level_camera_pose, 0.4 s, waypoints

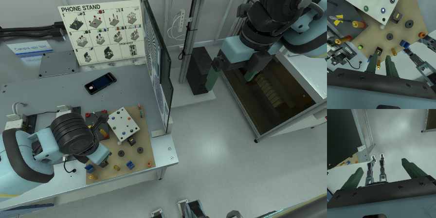R 188 307 267, 0 100 0, 95 0 30, 110. L -194 543 124, 0 100 0, 81 0 -58, 24. Base. Camera 655, 3 87 50, 100 -4 0
R547577317500600500595500530110 L451636281500600500581500442024 B500500500

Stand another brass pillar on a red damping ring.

L461642273501600500581500442024
